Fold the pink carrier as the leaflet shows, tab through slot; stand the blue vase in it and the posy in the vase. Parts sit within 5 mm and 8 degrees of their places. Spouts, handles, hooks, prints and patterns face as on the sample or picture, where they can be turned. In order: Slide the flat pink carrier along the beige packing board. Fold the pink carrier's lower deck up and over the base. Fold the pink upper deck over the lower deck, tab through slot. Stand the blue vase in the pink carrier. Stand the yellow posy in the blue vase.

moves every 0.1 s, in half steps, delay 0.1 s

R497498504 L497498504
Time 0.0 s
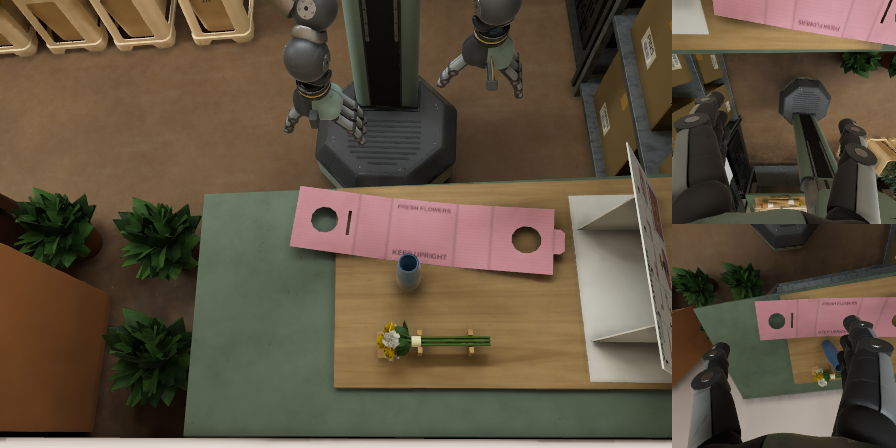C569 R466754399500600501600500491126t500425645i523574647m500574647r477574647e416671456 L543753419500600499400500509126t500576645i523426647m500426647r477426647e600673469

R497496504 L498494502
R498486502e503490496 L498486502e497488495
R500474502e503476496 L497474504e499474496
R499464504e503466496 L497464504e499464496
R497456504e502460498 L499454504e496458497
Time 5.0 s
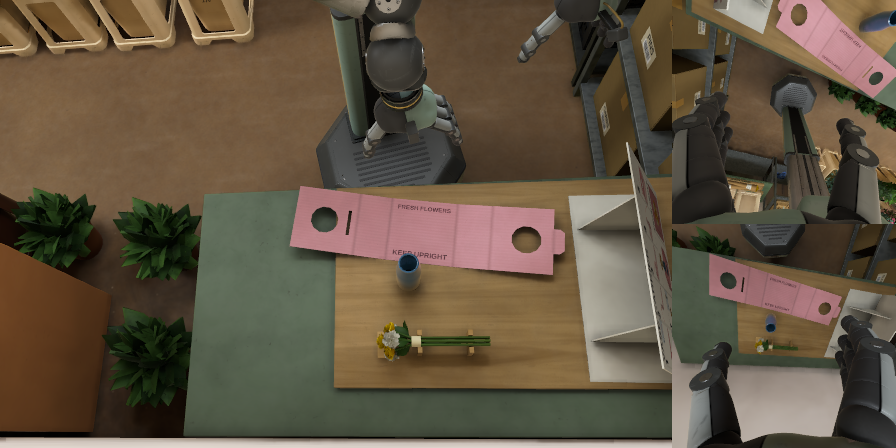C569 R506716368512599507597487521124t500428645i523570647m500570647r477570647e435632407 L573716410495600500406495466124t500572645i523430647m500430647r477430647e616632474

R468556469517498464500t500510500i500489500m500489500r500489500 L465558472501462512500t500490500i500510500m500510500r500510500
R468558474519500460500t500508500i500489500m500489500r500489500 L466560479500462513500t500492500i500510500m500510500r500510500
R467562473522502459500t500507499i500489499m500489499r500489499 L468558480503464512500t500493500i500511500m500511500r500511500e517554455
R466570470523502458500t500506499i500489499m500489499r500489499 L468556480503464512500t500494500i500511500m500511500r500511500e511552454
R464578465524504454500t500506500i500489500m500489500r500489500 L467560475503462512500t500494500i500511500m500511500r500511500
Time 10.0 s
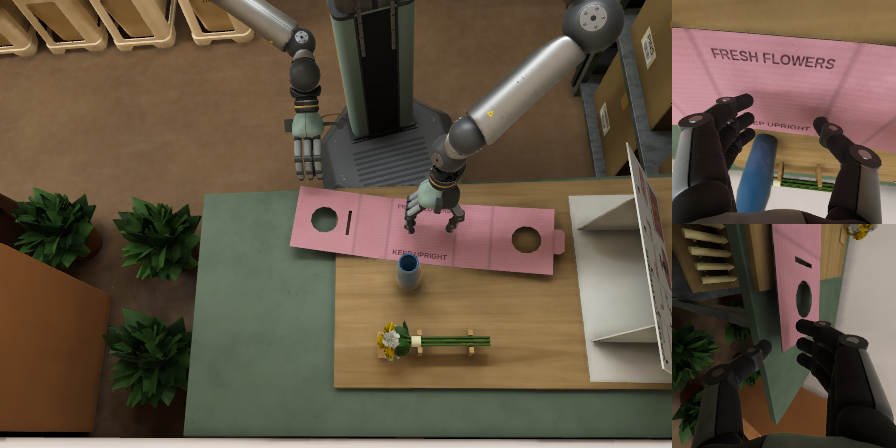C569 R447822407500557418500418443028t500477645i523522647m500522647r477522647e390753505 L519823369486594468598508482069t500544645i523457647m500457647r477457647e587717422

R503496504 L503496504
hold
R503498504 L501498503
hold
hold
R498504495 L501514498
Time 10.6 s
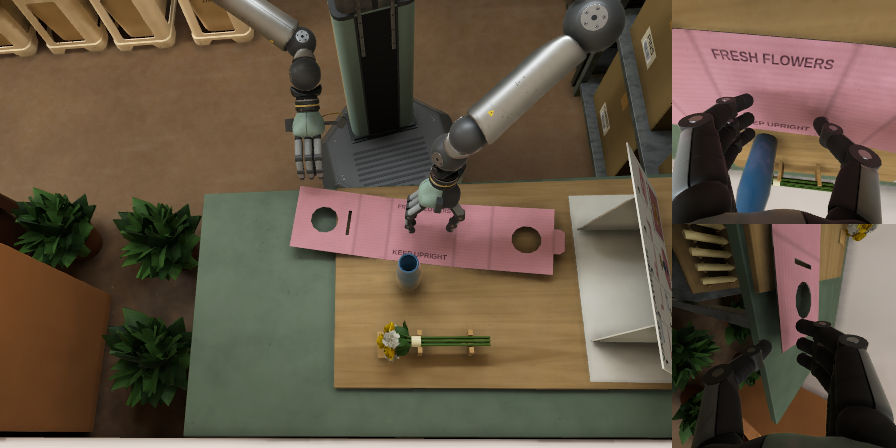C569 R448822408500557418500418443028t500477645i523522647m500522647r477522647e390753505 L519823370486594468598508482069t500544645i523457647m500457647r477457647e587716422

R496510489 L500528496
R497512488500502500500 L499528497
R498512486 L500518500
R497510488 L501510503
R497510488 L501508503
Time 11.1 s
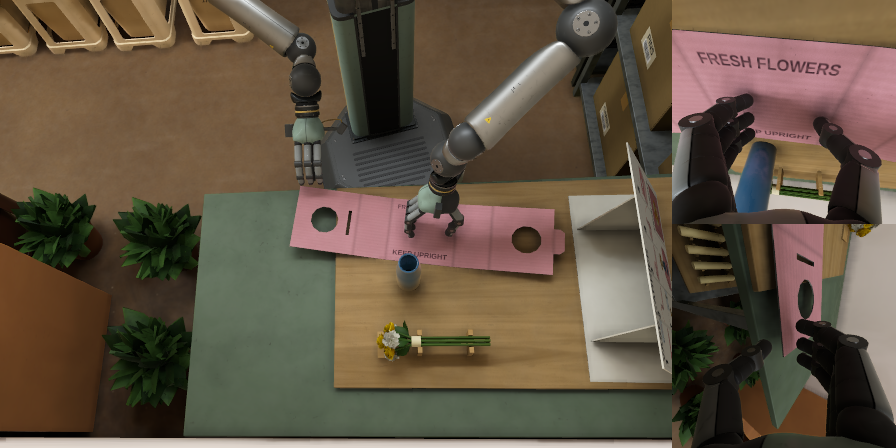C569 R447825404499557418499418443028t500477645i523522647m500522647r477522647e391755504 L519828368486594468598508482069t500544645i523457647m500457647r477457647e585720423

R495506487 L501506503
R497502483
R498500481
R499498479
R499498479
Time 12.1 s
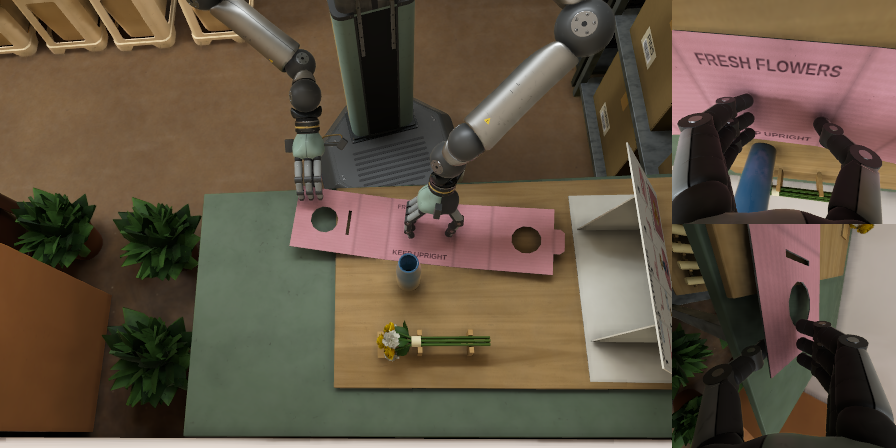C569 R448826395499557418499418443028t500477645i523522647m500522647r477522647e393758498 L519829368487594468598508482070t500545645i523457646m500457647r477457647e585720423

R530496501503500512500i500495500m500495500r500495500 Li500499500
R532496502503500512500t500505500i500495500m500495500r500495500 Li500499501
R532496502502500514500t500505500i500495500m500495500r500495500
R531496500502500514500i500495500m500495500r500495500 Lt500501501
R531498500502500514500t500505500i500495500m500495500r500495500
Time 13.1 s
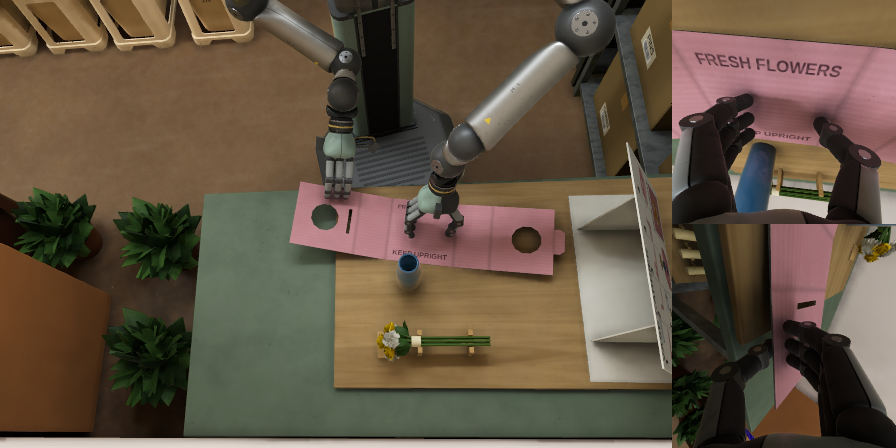C569 R463825395486558420517422440007t500483646i523507647m500508647r477508647e416769497 L519829368486594468598508482070t500545645i523458647m500457647r477457647e585720423

Rt500514495i500497498m500498498r500495498
Rt500513495i500495498m500496498r500494498
Ri500494497m500494497r500494497
Lt500499500
R496498498m500495498 L497506505
R476498491502494505500i500495498 L482506505500496500500t500498500i500501500
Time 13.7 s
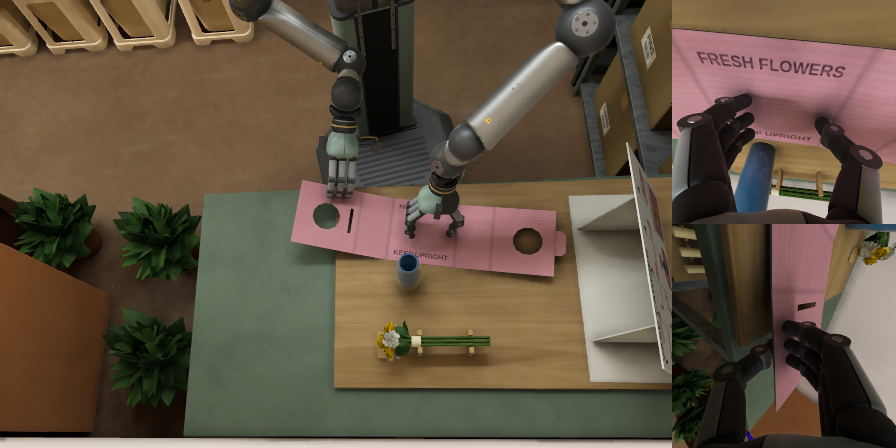C569 R464825395485558420519422440004t500486645i523507646m500508646r477508646e417769497 L519829368487594467598508482071t500546645i523456647m500457647r477457647e585720423

R452498484503490508500 L466506506500492500500
R438498477504486506500 L454506507500488500500e458512491
R437500474503484504500 L453506506500484500500t500498500
R439502470501484503500 L454506507500484500500
R442502468502484501500e414462463 L458506509500482500500i500502501
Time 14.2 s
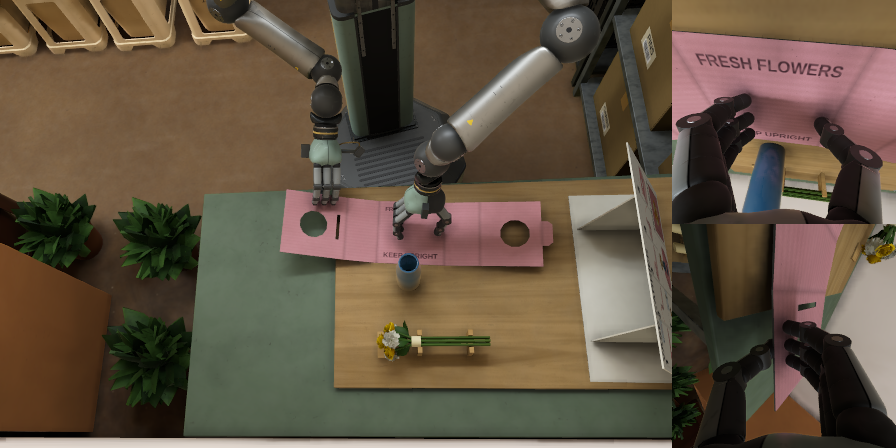C569 R453825390491558419529424442004t500487645i523508646m500508646r477508646e403765493 L511829369489593466599508491070t500545645i523455646m500457647r477457647e577722421

R445500467502482501500 L460506510500480500500i500503501
R446500465501480503500 L461506508500480500500
R445500462501480503500 L461506508501480498500
R446500461501480503500 L458506509501478498500i500504500
R448500460501480503500 L460506510500478500500t500498501
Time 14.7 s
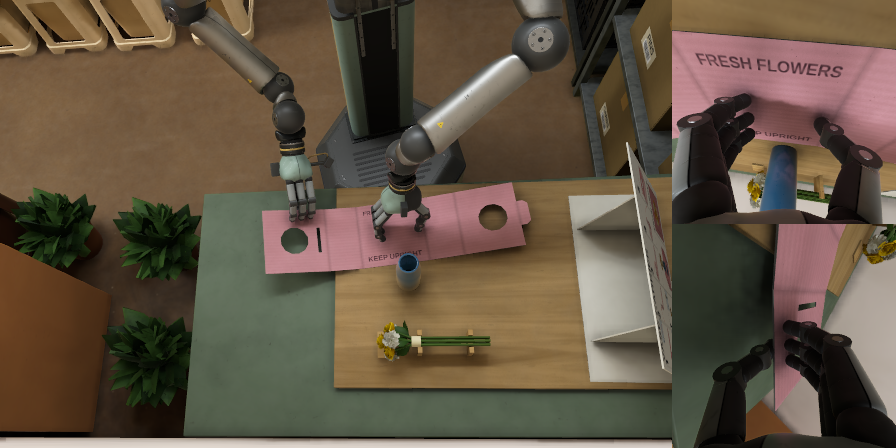C569 R439825380505558418539424449004t500487645i523508646m500508646r477508646e381753484 L499829370495594465599508509070t500545645i523455647m500457647r477457647e565727420

R454500462501480503500 L464504509500480500500
R471500477 L481488507500486500500i500504500
R488498492504496502500 L499468506499496502500t500497500m500502500r500502500e505486494
L530444508496502509500t500495500i500504500m500505500r500505500e561470489
R503498504501500503500 L558434519496504513500t500492500i500506500m500509500r500509500
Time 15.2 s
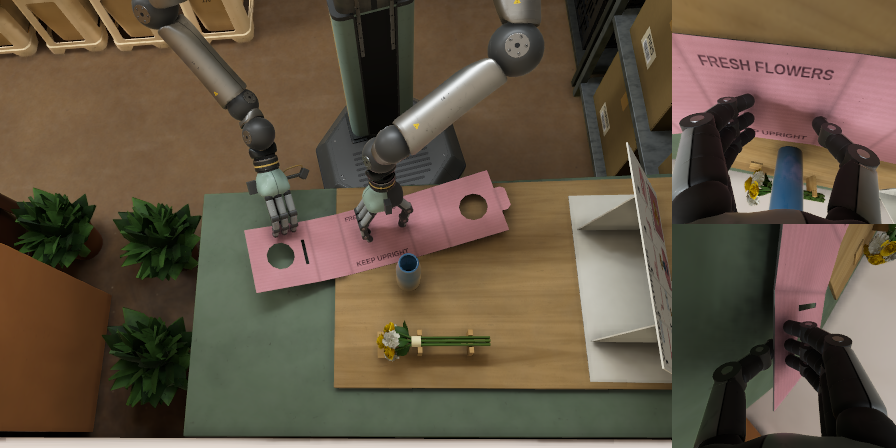C569 R430826372516558420546424454004t500487645i523509646m500508646r477507646e372744476 L492826371500594465597509522068t500543645i523459647m500457647r477457647e558728421

Ri500493497 L581438526495506515500t500490500i500509500m500511500r500511500
L591452528496506518500t500494500i500510500m500511500r500511500
L595468528496506518500t500495500i500505500m500505500r500505500
L597476529496508518500t500495500i500505500m500504500r500504500e631474561
L601482531496508518500t500494499i500502500e624474573
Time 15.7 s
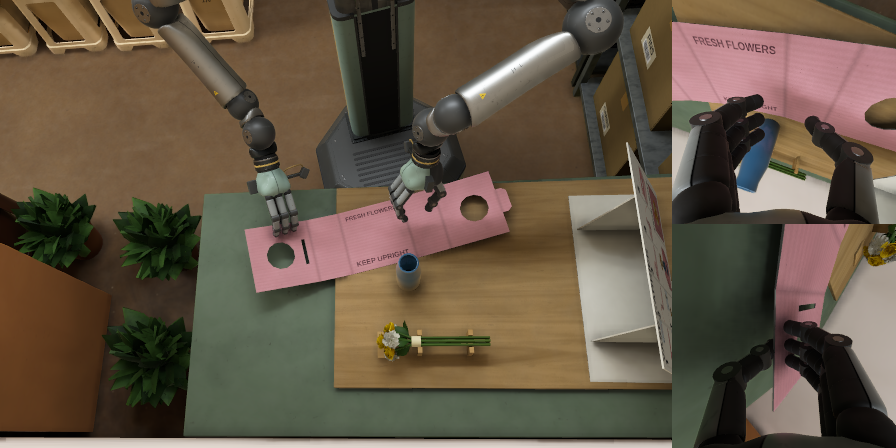C569 R430825372516558420547424454003t500487644i523509646m500508646r477507646e372744476 L512812377484591461596524517046t500534645i523469647m500470647r477470647e592721426

L601486531496506518500t500498500e615478584
L602492532496506518500t500499500i500501500e603482594
L601498531494506517500i500501500e588482598
L601504531494506517500
L601510531496506518500
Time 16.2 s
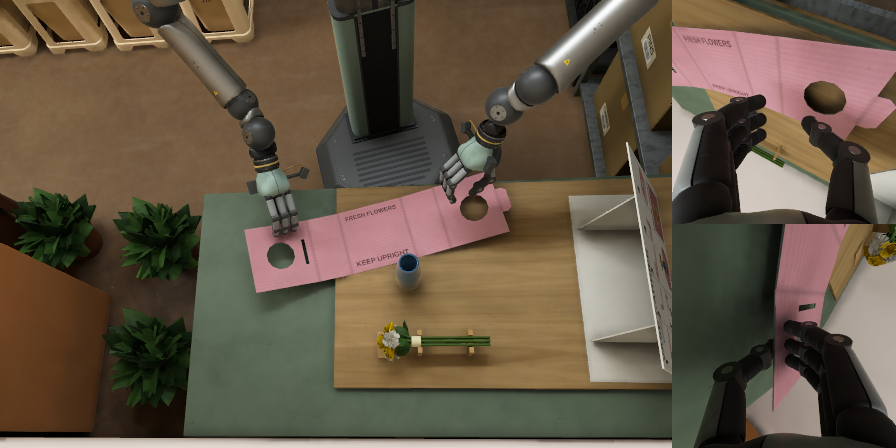C569 R430825372516558420547424454003t500487644i523509646m500508646r477507646e372744476 L540809385468585459591539510041t500530645i523471647m500472647r477472647e622715450

L599518530496506518500
L589528527495506515500
L564536520496506513500
L542540514497504510500
R500500500 L519526507
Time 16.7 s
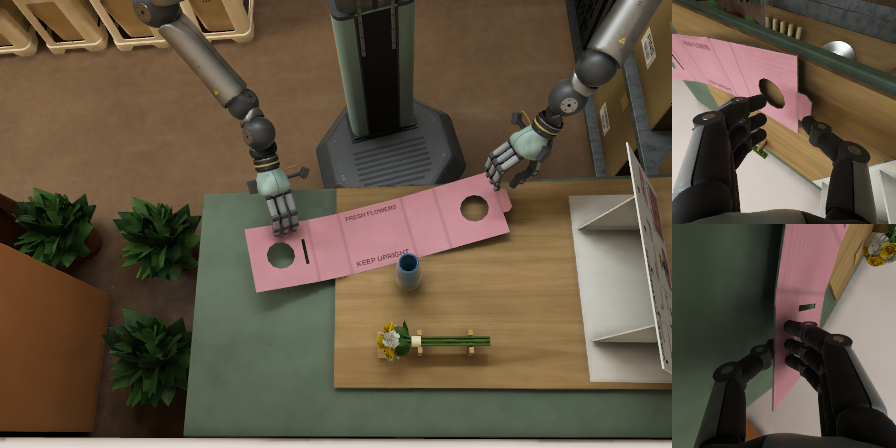C569 R430825372516558420547424454003t500487644i523509646m500508646r477507646e372744476 L563815392453578458585553503040t500530645i523472647m500472647r477472647e634713471

L505508503499500502500
hold
hold
hold
L499498502
L497498501
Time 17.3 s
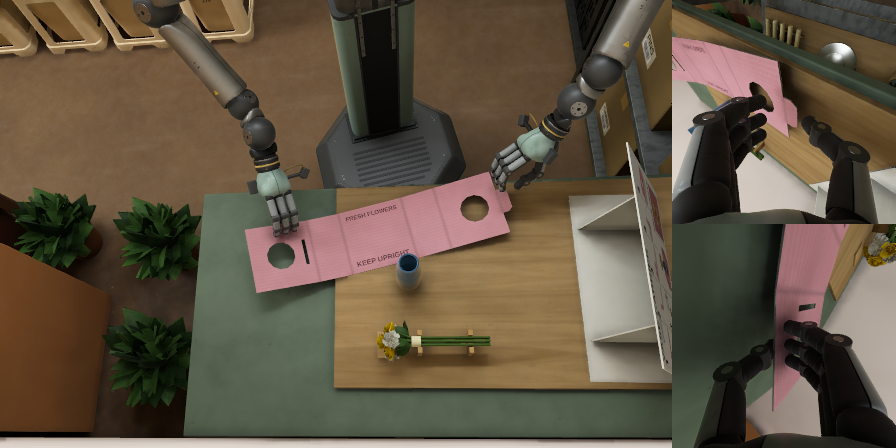C569 R430825372516558420547424454003t500487644i523509646m500508646r477507646e372744476 L566819392451576458583555502040t500530645i523472647m500472647r477472647e634715472

R497500501 L496498500
hold
hold
R499500502
Rt500510496i500492497m500494498r500496499
L499506497500502500500
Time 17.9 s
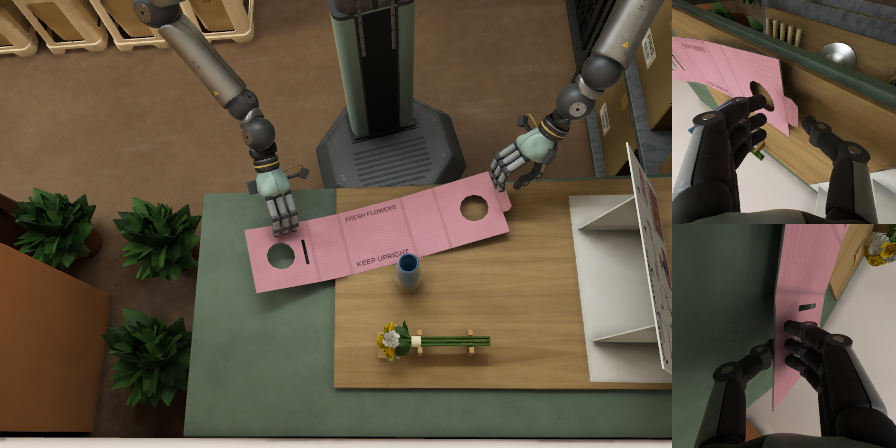C569 R430826372516558420547424454003t500487644i523509646m500508646r477507646e372744476 L565818392451576458583555502040t500530645i523472647m500472647r477472647e634715472

L496520489500504500500e488510474
L493530483500504500500e484514468
L493528479500504500500
L489522486
L484512492
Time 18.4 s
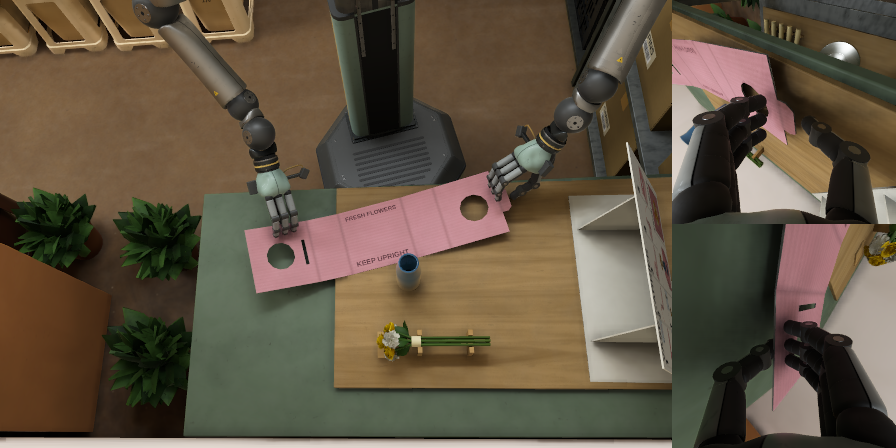C569 R430826372516558420547424454003t500487644i523509646m500508646r477507646e372744476 L564825388449576460583555499040t500530645i523472647m500472647r477472647e631718466

L479504497
L477500498
L479500497503496490500
L484502497506490474500
L487502496507486461500
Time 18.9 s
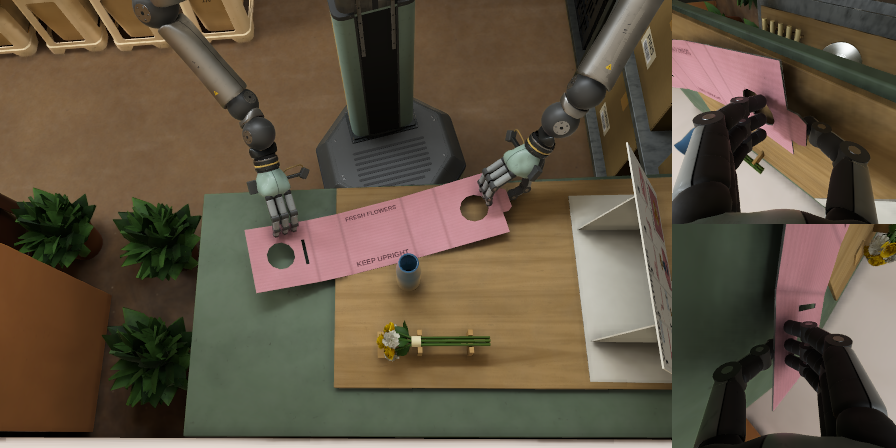C569 R430825372516558420547424454003t500487644i523509646m500508646r477507646e372744476 L559826387454579460586550502040t500530645i523472647m500472647r477472647e628720463

L488504497509486458500
L488504497510486456500t500499499i500501500
L489506495510484456500t500498499e443502421
L489502495508486466500t500497499e444502431
L485494495502492481500e462506459
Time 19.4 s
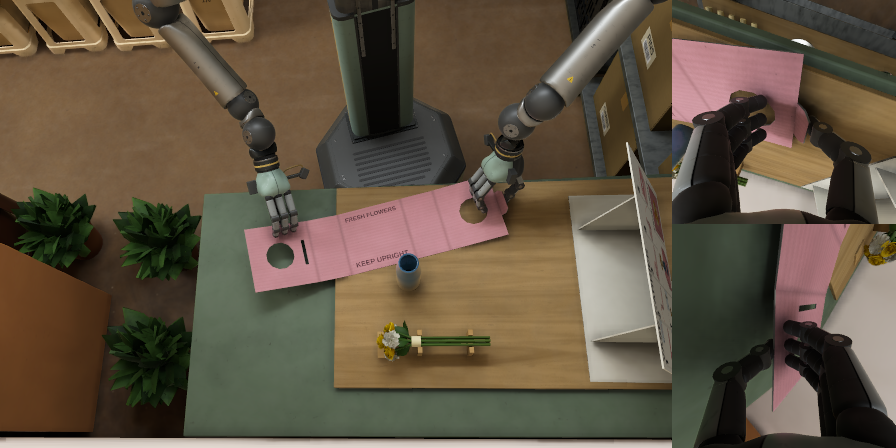C569 R430826372515558420547424454004t500486645i523509646m500508646r477507646e372744476 L557828385492593464597515517042t500532645i523473646m500472647r477472647e619720448

R505492503497500512500 L481492498
R514478507492498531500 L480494499501500498500t500496499
R522468509487496545500 L479498499500502504500i500497501
R526470510485496549500 L477500498498506514500t500494499
R527472509484494548500 L480504499495508520500t500493498i500499500
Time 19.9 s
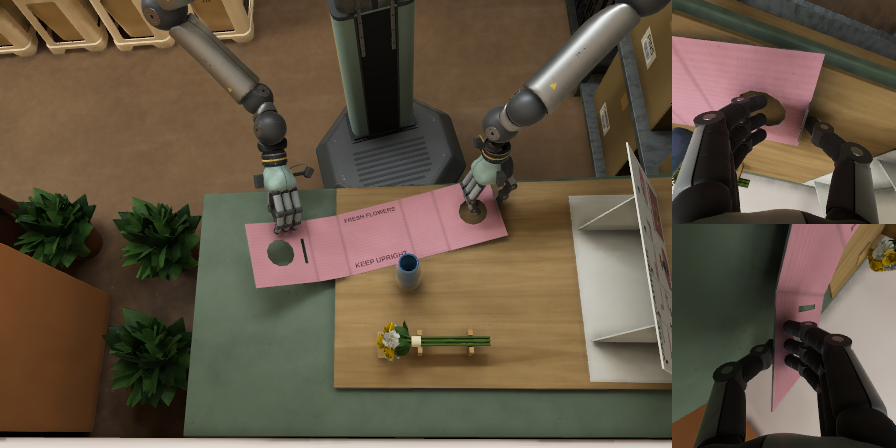C569 R432821372503553416564434461003t500487645i523508646m500507646r477506646e376748478 L552827384495593464598512518044t500533645i523472647m500472647r477472647e614721442

R531472510479490548500 L484506501494508522500t500491498
R532472511477488547500 L486506502495506520500t500490498
R532474511478486545500 Lt500488498
R535474510479484543500i500499499m500497498r500495497 Lt500487498
R535474510480480541500m500498499
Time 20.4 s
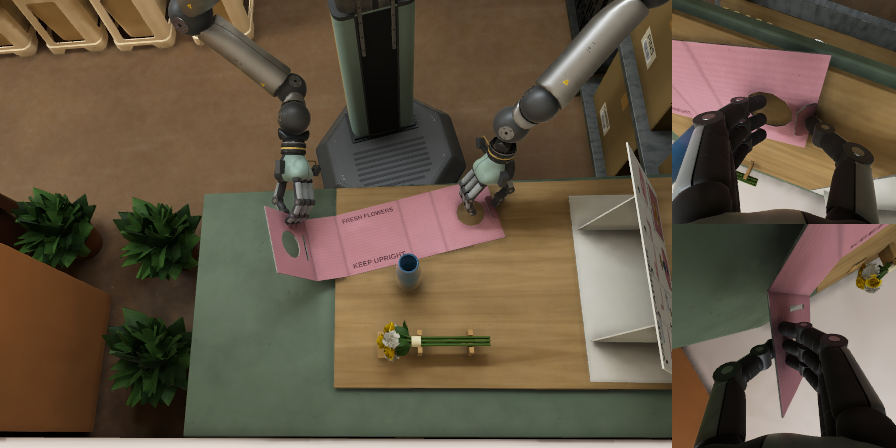C569 R438813374493535407590462479001t500487645i523502644m500505646r477507646e386757480 L550828384482591461596525513044t500533645i523472647m500472647r477472647e617722448

R537474511482478542500r500493497e510508489 Lt500488498
R539474512484480543500m500499500
R540478513485480544500
R540482513487480545500i500499500
R540488513490480544500r500491496
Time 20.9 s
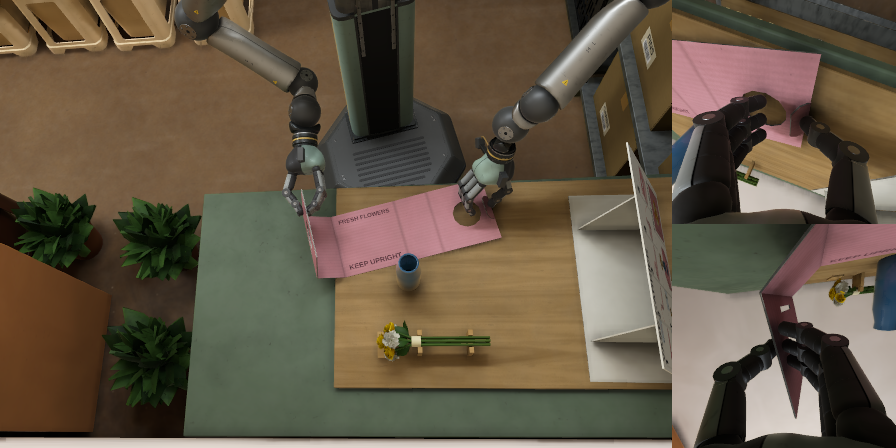C569 R448806377500519402600500500000t500487644i523503644m500505646r477509646e389760479 L550828384482590461596525513038t500527645i523472647m500472647r477472647e617722448

R539492512490480544500 Lt500494498
R537494511492480545500
R537498511495480547500 Lt500496499
R537502511497482547500t500508497 Lt500497499
R537504511496484549500 Lt500498500
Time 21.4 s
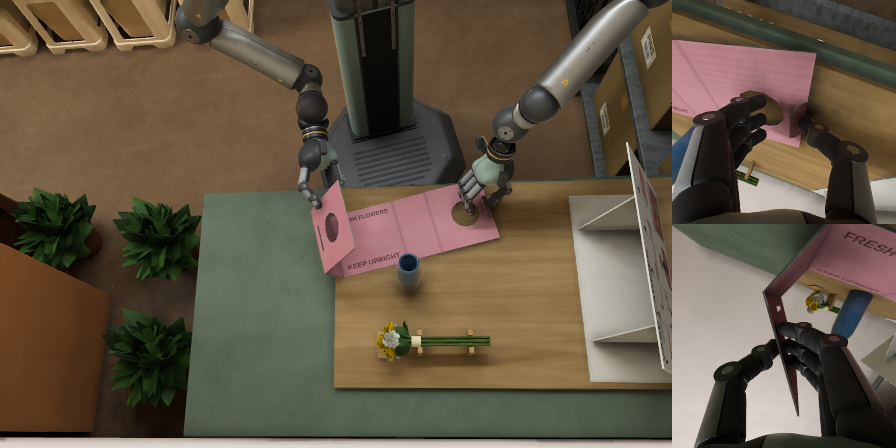C569 R458804379511515402589542516000t500489644i523502644m500505646r477508646e390760476 L550828384482590461596525513036t500526644i523472647m500472647r477472647e617722448

R537506511497486547500r500491496 Lt500499500
R535510510497486547500 Lt500499500
R535514510498488550500e519512485 Lt500501500
R535518510498490550500
R535522510498492550500i500498499 Lt500501500
